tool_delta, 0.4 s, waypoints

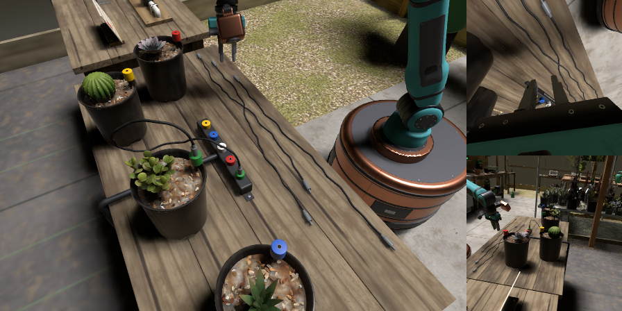R -25 524 838, 1 95 -30, 100 1 6, 28. Camera 685, -1 78 63, 100 1 0

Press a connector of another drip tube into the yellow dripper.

R658437474498548476500
